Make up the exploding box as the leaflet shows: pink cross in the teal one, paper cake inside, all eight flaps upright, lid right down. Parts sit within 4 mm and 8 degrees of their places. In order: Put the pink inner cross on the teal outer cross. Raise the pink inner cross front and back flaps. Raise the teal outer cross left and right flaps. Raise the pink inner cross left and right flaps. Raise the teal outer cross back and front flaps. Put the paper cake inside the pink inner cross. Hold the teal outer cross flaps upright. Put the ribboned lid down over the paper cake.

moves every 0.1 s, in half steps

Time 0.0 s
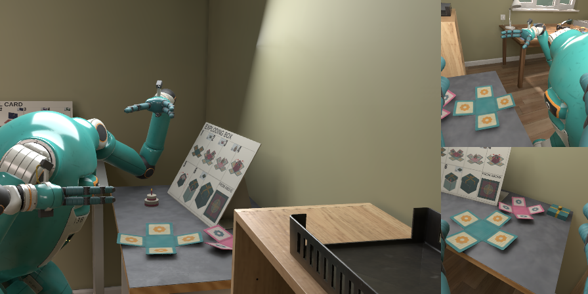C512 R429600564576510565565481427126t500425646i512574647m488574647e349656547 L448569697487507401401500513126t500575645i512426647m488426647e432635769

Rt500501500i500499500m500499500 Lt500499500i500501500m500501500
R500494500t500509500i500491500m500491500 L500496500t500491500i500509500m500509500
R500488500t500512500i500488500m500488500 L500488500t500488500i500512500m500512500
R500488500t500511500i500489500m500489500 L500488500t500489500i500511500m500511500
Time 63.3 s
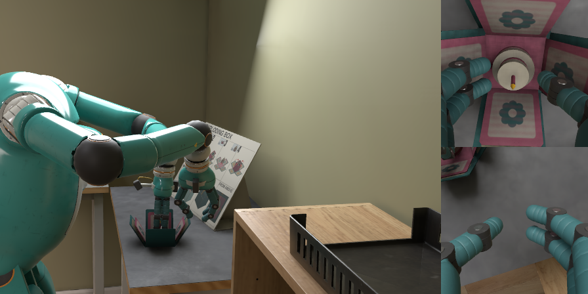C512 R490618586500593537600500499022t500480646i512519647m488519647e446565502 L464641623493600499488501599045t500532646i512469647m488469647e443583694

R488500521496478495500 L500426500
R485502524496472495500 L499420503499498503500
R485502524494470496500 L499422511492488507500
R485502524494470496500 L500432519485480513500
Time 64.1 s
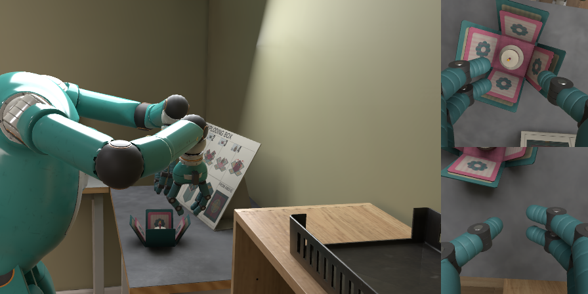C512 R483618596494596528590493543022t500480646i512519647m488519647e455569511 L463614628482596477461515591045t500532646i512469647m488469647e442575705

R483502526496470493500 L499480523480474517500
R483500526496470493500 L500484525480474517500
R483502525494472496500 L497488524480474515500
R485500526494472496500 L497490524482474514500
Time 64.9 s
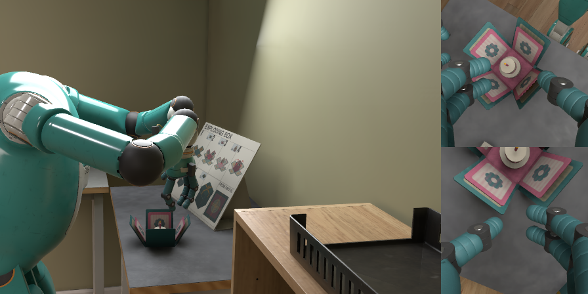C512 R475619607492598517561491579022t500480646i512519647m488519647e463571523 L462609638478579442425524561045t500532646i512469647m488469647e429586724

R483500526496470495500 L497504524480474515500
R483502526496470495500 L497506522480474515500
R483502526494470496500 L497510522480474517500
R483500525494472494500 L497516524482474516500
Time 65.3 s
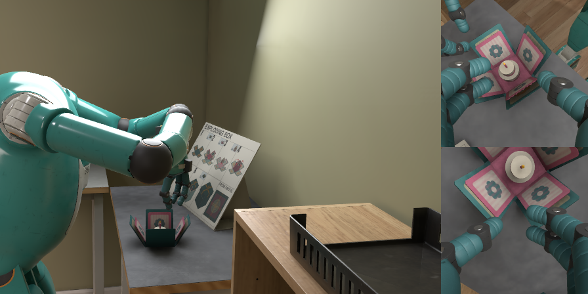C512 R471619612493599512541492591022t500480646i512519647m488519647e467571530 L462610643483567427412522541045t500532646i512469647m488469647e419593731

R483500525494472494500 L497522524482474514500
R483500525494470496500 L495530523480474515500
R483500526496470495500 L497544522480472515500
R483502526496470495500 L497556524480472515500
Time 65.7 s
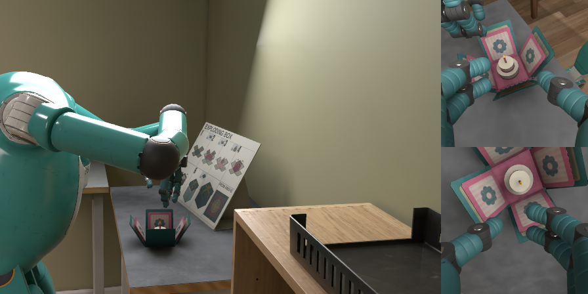C512 R468619618495600507520494598022t500480646i512519647m488519647e471571538 L461618648492554416403516519045t500532646i512469647m488469647e407602736

R483500525494470494500 L497564522480474515500
R483500525494472494500 L497568522480474515500
R483500525496472495500 L497570522480474515500
R484502522494472496500 L496568520482474514500
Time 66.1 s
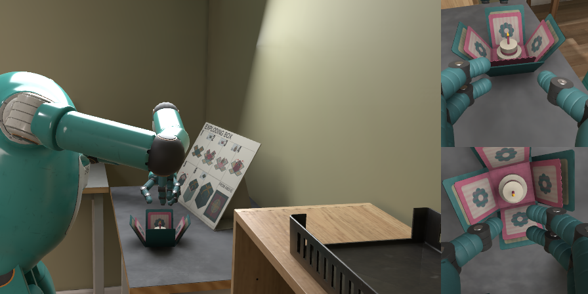C512 R464619623499600502498498600022t500480646i512519647m488519647e473571546 L460633653504540408400506498045t500532646i512469647m488469647e392612736

R487500519496478495500 L497554518485478511500
R492500513497486497500 L498538513490484509500
R496500506 L497520505
R499500503500498500500 L498506501498498501500
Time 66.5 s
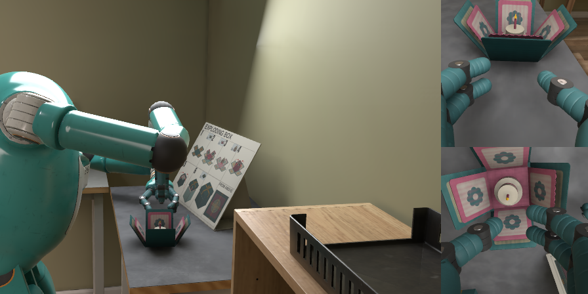C512 R463619625501600500489500599022t500480646i512519647m488519647e474571551 L460640655511535407401500488045t500532646i512469647m488469647e384617734

hold
hold
hold
Rt500487503i500512503m500513503
Rt500459502i500539502m500541502
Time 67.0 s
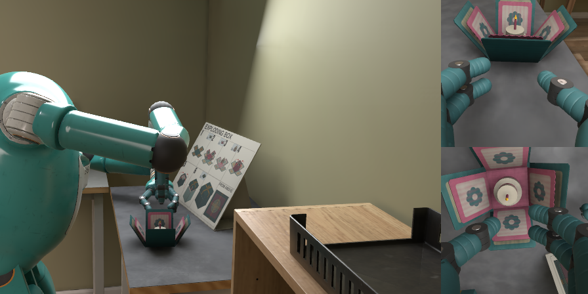C512 R462619625501600500488500599035t500473648i512525649m488525649e474571551 L460640655511534407401500488045t500532646i512469647m488469647e383617734

Rt500436491i500567491m500559495
Rt500436481i500563484m500561485
Rt500456479i500546480m500548480
Rt500477484i500524484m500529483
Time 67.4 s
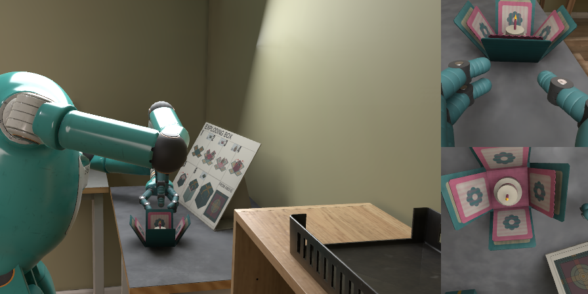C512 R462619625501600500488500599126t500404632i512594635m488594635e474571551 L460639655511534407401500488045t500532646i512469647m488469647e383617734

hold
Rt500496496
Rt500495495
Lt500501500i500499500m500499500
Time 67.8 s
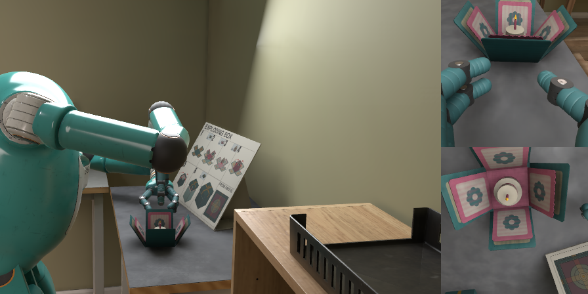C512 R463619625501600500488500599126t500399627i512600630m488602629e474571551 L460639655511534407401500488045t500532646i512469647m488469647e383617734

Lt500513501i500487501m500487501
Lt500538499i500462499m500462499
Lt500557488i500447491m500447491
Lt500556479i500443480m500443480
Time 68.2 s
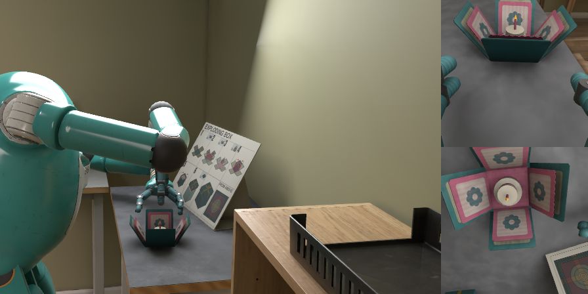C512 R463619625501600500488500599126t500398626i512600630m488602629e474571551 L460639655511534407401500488126t500576642i512427645m488427645e383617734

Lm500461481
Lt500517488i500479487
hold
hold
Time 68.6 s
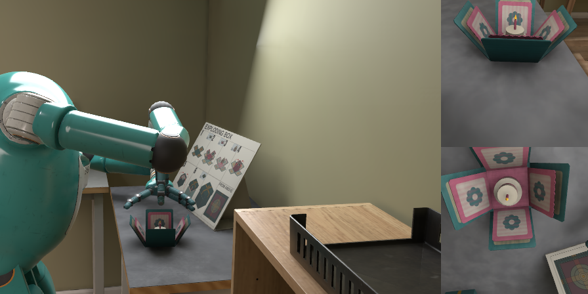C512 R463619625501600500488500599126t500398626i512600630m488602629e474571551 L460639655511534407401500488126t500600628i512398629m488399629e383617734

hold
R498528494500496500500 Lt500496504i500506504m500506504
R496558489498494501500 Lt500488510i500514509m500513509
R496572487499494503500 Lt500488510m500513509
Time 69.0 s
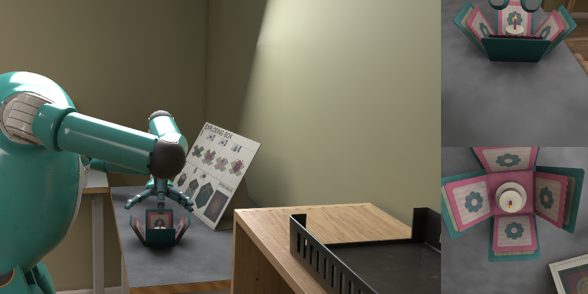C512 R462627624500600500486500599126t500398626i512600630m488602628e473574550 L460640655511534407401500488126t500595632i512406634m488406634e383617734

R498570492500496500500 Lt500488509i500512507m500511507
R499564496 Lt500494505i500503502m500508505
R499552498t500504503i500495503m500495503 Lt500499501i500502501m500504502
R500526500t500512510i500487508m500486508 Lt500498501i500502502m500504503
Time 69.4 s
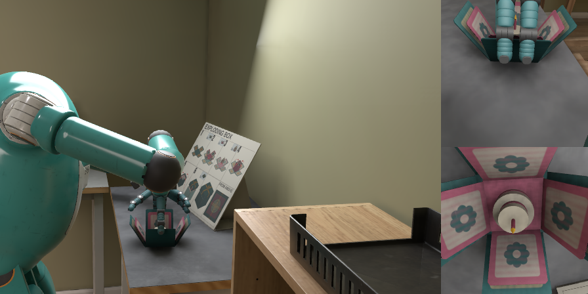C512 R462639623500600500485500599126t500400628i512598632m488599631e471581548 L460639655511534407401500488126t500588638i512413638m488415640e383617734

R498504501t500512510i500487508m500487508 Lt500497502i500500501m500502501
R500494500t500512510i500488508m500488508 Lt500496502i500501500m500502501
R500494500t500502501i500504497m500488508 Lt500499501i500503502m500500499
R500494500t500498498i500506496m500488508
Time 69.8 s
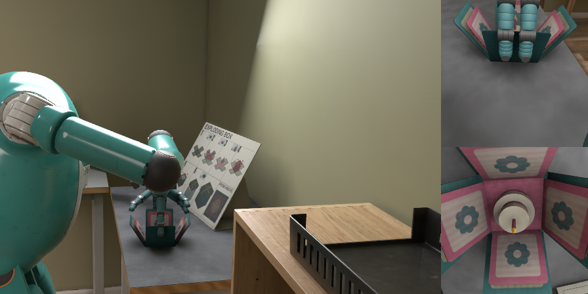C512 R462638623500600500485500599126t500410636i512589637m488584640e471581548 L460639655511534407401500488126t500585640i512415640m488417641e383617734

R500494500m500488507
R500492500t500503502i500495503m500501499 Lm500499500
R500492500
R500492500
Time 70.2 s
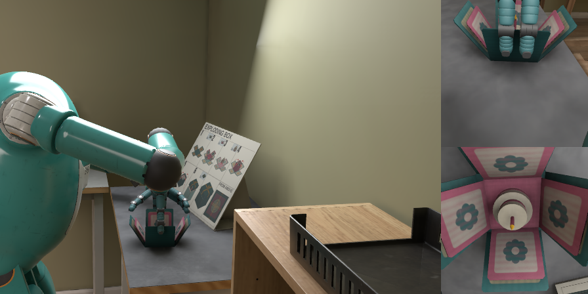C512 R462637623500600500484500599126t500411636i512588638m488582642e471580548 L460639655511534407401500488126t500585640i512416641m488416640e383617734

R500494500
R500494500t500505504i500494504m500493504
R500494500t500510507i500489507m500490506
Rt500511507m500490505
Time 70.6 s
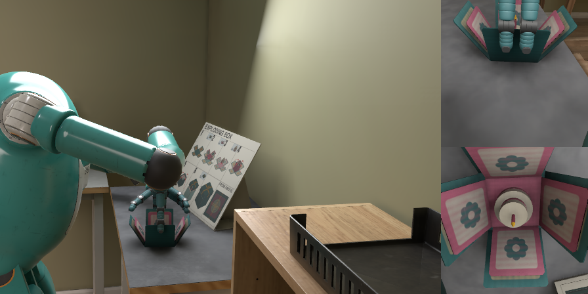C512 R462635623500600500484500599126t500418641i512581643m488577645e471580548 L460639655511534407401500488126t500585640i512416641m488416640e383617734

R500498500t500512506i500489506m500490503
Rt500510503i500489503m500489501
Rt500508501i500490501m500487500
Rt500496498i500487500m500488500
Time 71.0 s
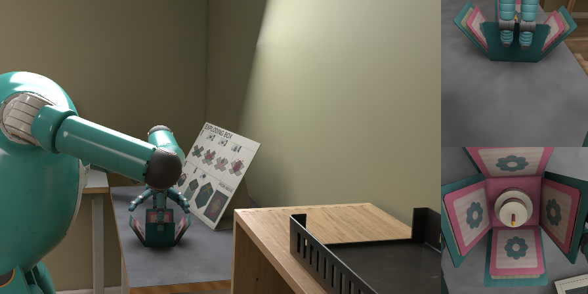C512 R462635623500600500484500599118t500429645i512567647m488562647e472580548 L460639655511534407401500488126t500585640i512416641m488416640e383617734

Rt500491497i500488500m500488500
Rt500491497i500488500m500488500
Ri500488500m500488500
Ri500488500m500495500
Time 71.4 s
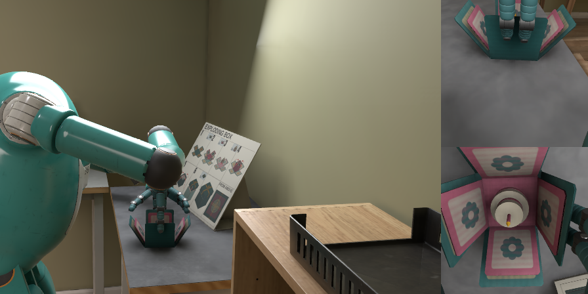C512 R462635623500600500484500599115t500420642i512554646m488550647e472580548 L460639655511534407401500488126t500585640i512416641m488416640e383617734

Ri500495500m500495500
Ri500495500m500496500
Rt500511504i500498500m500498500
Rt500513504i500497500m500498500
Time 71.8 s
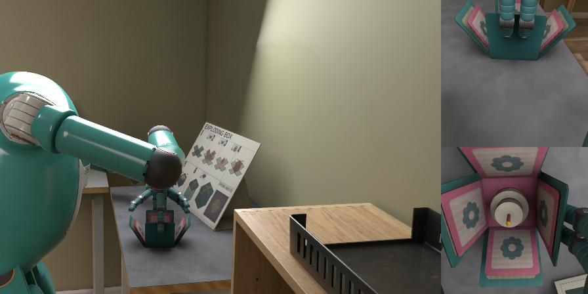C512 R462635623500600500484500599105t500424644i512547646m488546647e472580548 L460639655511534407401500488126t500585640i512416641m488416640e383617734

R500504500t500512503i500498500m500498500
R500506500t500508501i500496500m500497500
Rt500505501i500496500m500496500
Rt500505500
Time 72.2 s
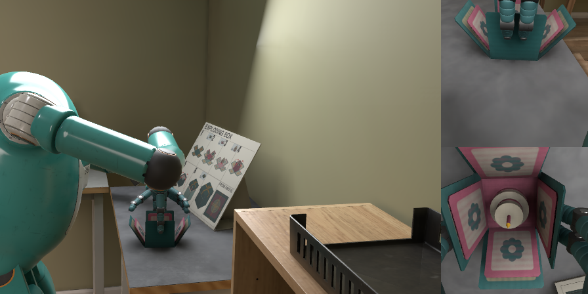C512 R462636623500600500484500599092t500434646i512544646m488543647e471580548 L460639655511534407401500488126t500585640i512416641m488416640e383617734

Rt500505500
Rt500505500
Rt500504500
Rt500504500
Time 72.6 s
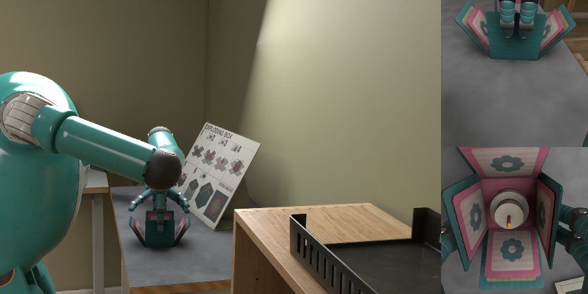C512 R462636623500600500484500599086t500440646i512543646m488542647e471580548 L460639655511534407401500488126t500585640i512416641m488416640e383617734

hold
Rt500503500
L503502495
L503504484
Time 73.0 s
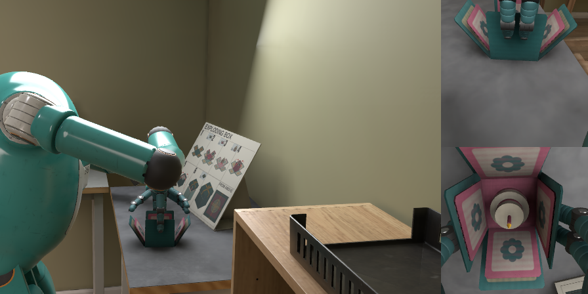C512 R462636623500600500484500599083t500443646i512543646m488542647e471580548 L460640654511534407401500488126t500585640i512416641m488416640e384618733

L503508470
Rt500501500 L503510459
L505512450
L506514448500498500500
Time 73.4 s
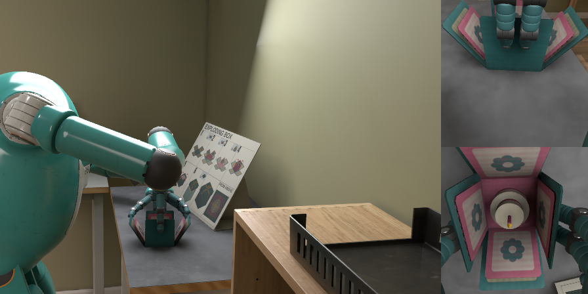C512 R462636623500600500484500599082t500443646i512543646m488542647e471580548 L461642645511534407401500488126t500585640i512416641m488416640e386620730

L505514450
Rt500501500 L505512456e516508484
L505510463
Ri500491500m500491500 L505506469
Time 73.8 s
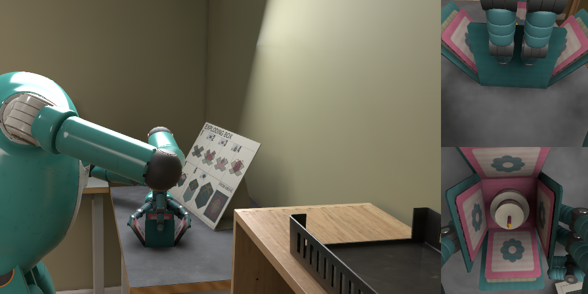C512 R462636623500600500484500599082t500444646i512543646m488542647e472580548 L462645635511534407401500488126t500585640i512416641m488416640e389622725

L504504473
Rt500501500i500491500m500491500 L502506474
Rt500503500i500493500m500494500 L503506476
Rt500504500m500495500 L504506480
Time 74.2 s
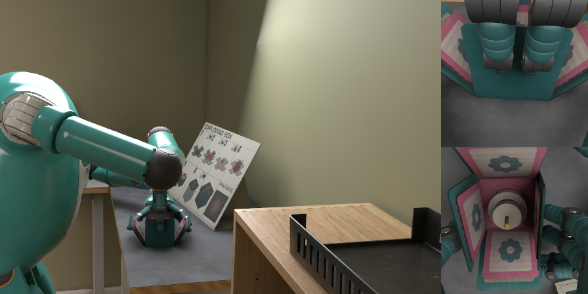C512 R462636623500600500484500599071t500445646i512533647m488533647e472580548 L463646630512534407401500488126t500585640i512416641m488416640e392624722

Ri500495500m500496500 L502504487
Rt500503500m500496500
Rt500503500i500496500
Rt500503500m500497500
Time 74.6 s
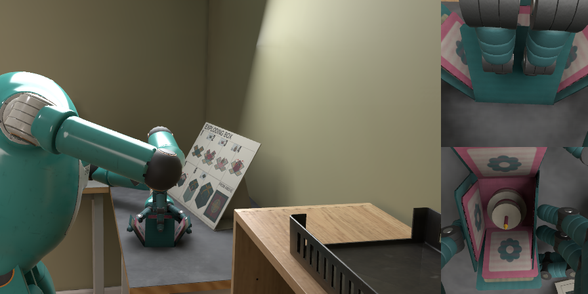C512 R462636623500600500484500599064t500448646i512529647m488529647e472580548 L463646629512534407401500488126t500585640i512416641m488416640e392624721

Ri500497500
Rt500502500m500498500
Rt500502500m500498500
Rt500502500i500498500
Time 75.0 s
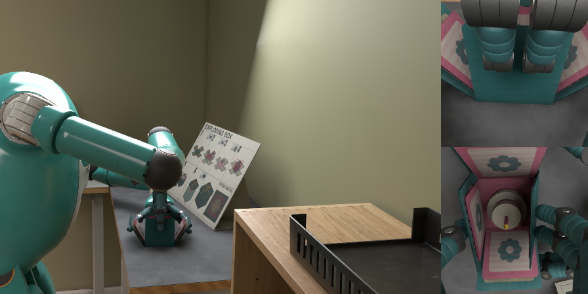C512 R462636623500600500484500599061t500449646i512527647m488527647e472580548 L463646629512534407401500488126t500585640i512416641m488416640e392624721

Lt500495503i500504503m500504503
R501500496t500501500i500499500m500500499 L501498502t500487506i500512506m500512506
R501502491t500499500i500501500m500501500 L499498504501498502500t500487505i500513505m500513505
R501502489t500497500i500503500m500503500 L499498504t500490503i500513503m500513503
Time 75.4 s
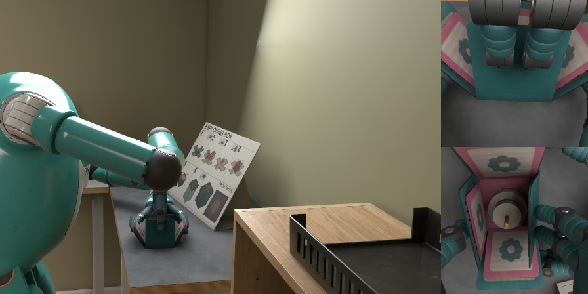C512 R462636622500600500484500599061t500449646i512527647m488527647e471580547 L463646629512535407401499487126t500573645i512427646m488427646e392624721

R501502489t500495500i500505500m500504500 L499498504500500500500i500511501m500510501
R501500491t500495500i500505500m500505500 L499498504i500511500
R501500491t500493500i500516500m500518500 L501498504t500498500i500506500m500506500
R502500493i500517500m500520500 Lt500493500i500504500m500506500
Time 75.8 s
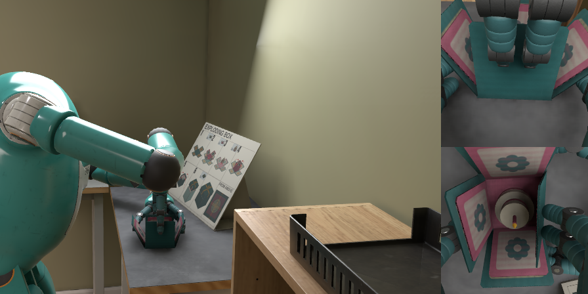C512 R462636620500600500485500599079t500442646i512538647m488539647e471580545 L463645630512534407401500487115t500570646i512438646m488437646e392624722

Rt500497500m500514500 L503500501t500496501i500502501m500503501
Li500504501m500503501
Rt500507500m500501500 L502500499i500505501
Rt500510500i500498500m500499500 Li500504500
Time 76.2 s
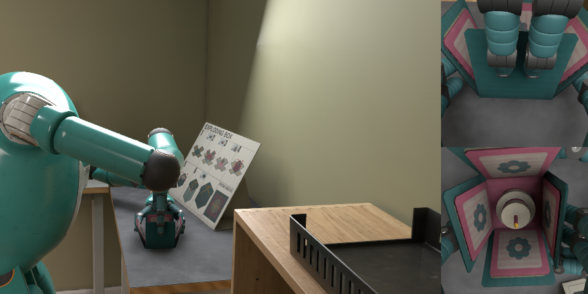C512 R462636620500600500484500599087t500444646i512548647m488548647e471580544 L463645630512534407401500487109t500567646i512441647m488440647e392624722

Lt500499500m500502500
Lt500498500i500502500m500502500
Lt500498500i500502500m500502500
Rm500499500 Lt500497500i500503500m500502500
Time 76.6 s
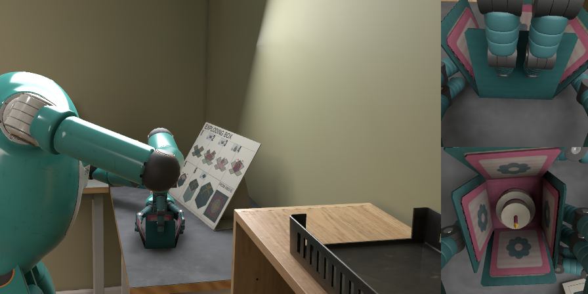C512 R462636620500600500484500599080t500450646i512547647m488547647e471580544 L463645630512534407401500487106t500566646i512443647m488442647e392624722

Lm500502500
Lt500498500i500503500m500502500
Rt500502500i500498500m500498500 Lt500498500i500503500m500502500
Lm500502500
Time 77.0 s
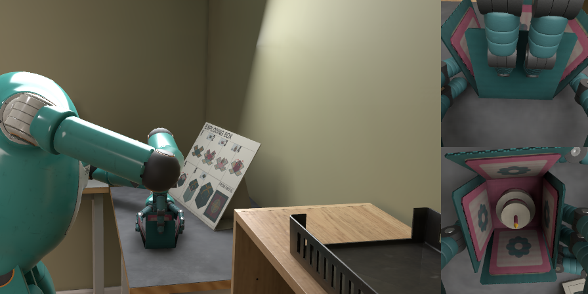C512 R462636620500600500484500599079t500450646i512546647m488546647e471580545 L463645630512534407401500487102t500563646i512445647m488444647e392624722

Lm500502500
Lt500498500i500502500
R499502503
Li500503500m500501500
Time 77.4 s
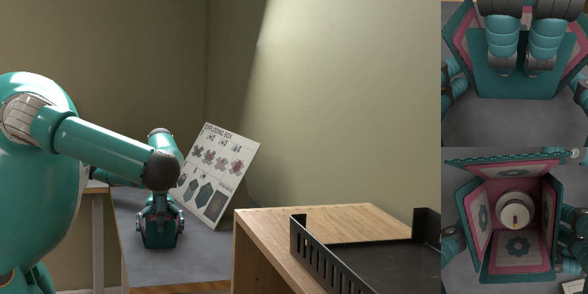C512 R462637620500600500484500599078t500451646i512545647m488546647e471580545 L463645630512534407401500487099t500562646i512446647m488445647e392624722

R499500503 Lm500502500
hold
Lt500498500i500502500
Li500502500m500501500
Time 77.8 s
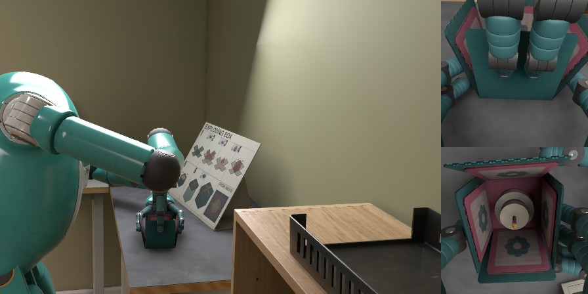C512 R462637620500600500484500599077t500451646i512545647m488546647e471580545 L463645630512534407401500487097t500561646i512448646m488447647e392624722

Lm500501500
Li500502500
hold
hold
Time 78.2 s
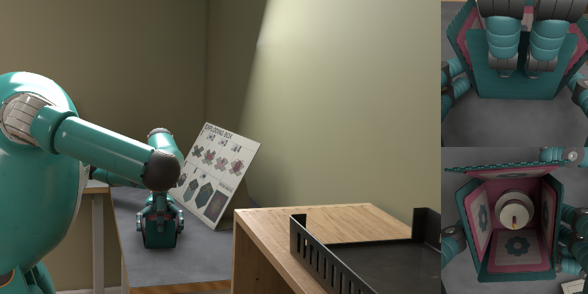C512 R462637620500600500484500599077t500451646i512545647m488546647e471580545 L463645630512534407401500487095t500560646i512448646m488447647e392624722

R501500502501500502500
hold
hold
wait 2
R501500502499500498500
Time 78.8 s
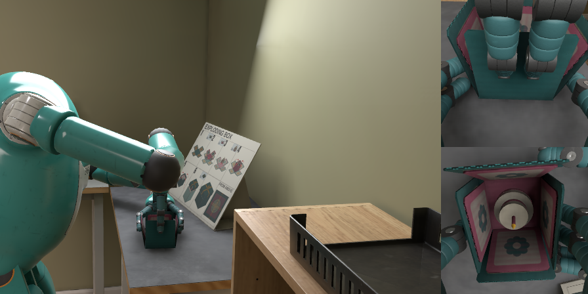C512 R462637620499600500484500599077t500451646i512545647m488546647e471580545 L463645630512534407401500487095t500560646i512448646m488447647e392624722

hold
hold
hold
L502500499t500496500i500504500m500503500
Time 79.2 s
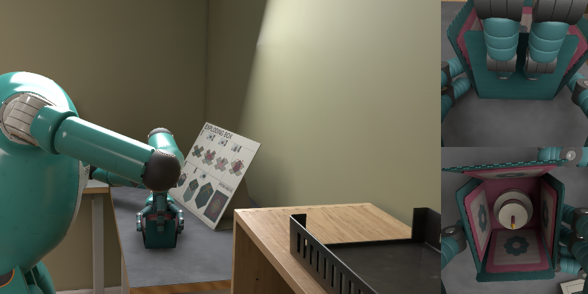C512 R462637621500600500484500599077t500451646i512545647m488546647e471580546 L463645630512534407401500487095t500560646i512449646m488447647e392624722

Lt500491500i500508500m500507500
L502500499t500486501i500511500m500511500
L502500499t500488501i500510500
Lt500486500i500513500m500511500
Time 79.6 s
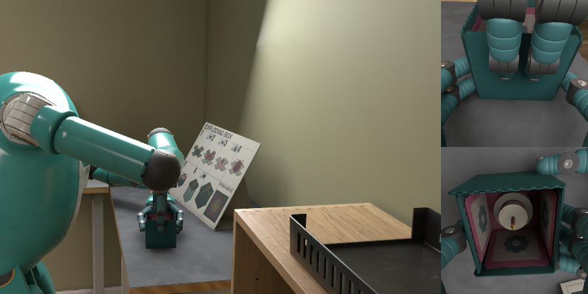C512 R462637621500600500484500599077t500451646i512545647m488546647e471580546 L464645630512534407401500487081t500553646i512455646m488454647e392624722

Lt500486499m500510499
Lt500485499i500513499m500511499
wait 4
Rt500499500i500502500m500502500
Ri500504500m500503500
Rm500504500
Rt500499500
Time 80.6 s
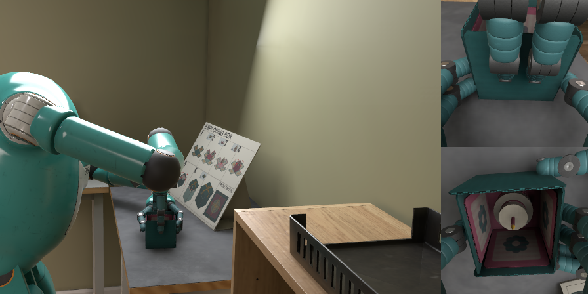C512 R462637621500600500484500599080t500450646i512547647m488547647e471580546 L464645630512534407401500487080t500552646i512455647m488455647e392624722

hold
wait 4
Rt500492500i500509500m500508500
R500498500t500487500i500513500m500513500
R500484500
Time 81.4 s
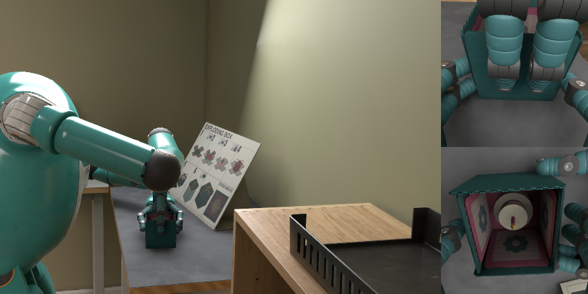C512 R462636621500600500484500599100t500441646i512558647m488558647e471580546 L464645630512534407401500487080t500552646i512455647m488455647e392624722

R500460500
R510448497
R528448489499500498500
R555462480501500496500
